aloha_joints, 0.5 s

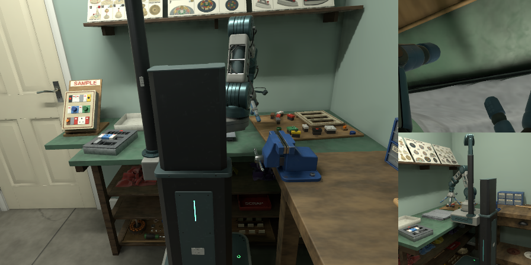R joints 69 -52 11 124 -7 40 -133, 448 -219 105, 10 7 -99, -51 86 1, 85, tips 0 -52 157, 124 0 138, 0 53 158, -124 0 138. Torso joints 579. Base. Camera -894 -99 539, 92 10 -37, 8 -100 -6
[1.207, -0.916, 0.192, 2.165, -0.124, 0.701, -2.314, 0.53, 0.000, -0.052, 0.157, 0.124, 0.000, 0.138, 0.000, 0.053, 0.158, -0.124, 0.000, 0.138, 0.579, 0.000, 0.000, 0.000]

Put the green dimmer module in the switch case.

[1.347, -0.682, 0.340, 1.953, -0.159, 0.768, -2.480, 0.53, 0.000, -0.052, 0.157, 0.124, 0.000, 0.138, 0.000, 0.052, 0.158, -0.124, 0.000, 0.138, 0.579, 0.000, 0.000, 0.000]
